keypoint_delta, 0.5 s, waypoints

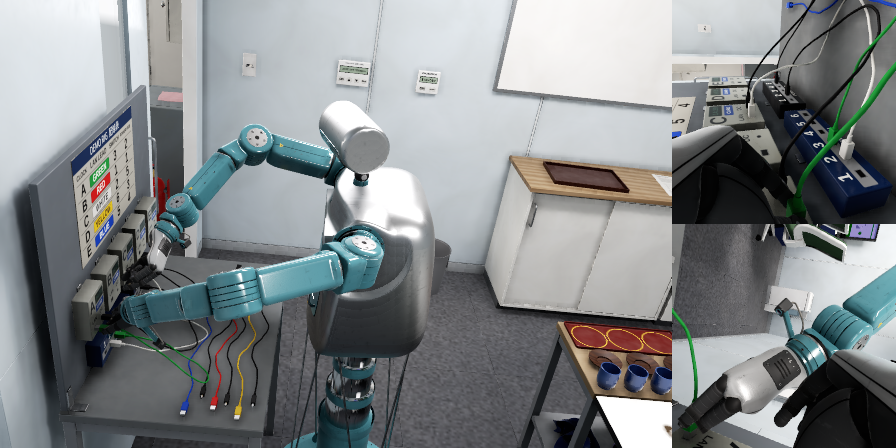R -416 847 1221, -76 58 -31, 38 0 -93, 14, tips 15 27 124, 15 67 125, 7 44 74. L -455 957 1181, -72 70 1, 0 2 -100, 3, tips 15 -35 124, 16 -60 125, 7 -45 62. Base. Camera 1138, 5 46 88, 99 -10 0

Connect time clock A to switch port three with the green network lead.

R500500500502500496498500504t500499500i500500500m500500500 L497500498499501507500501498t501489496i502512496m500500500 B500500500
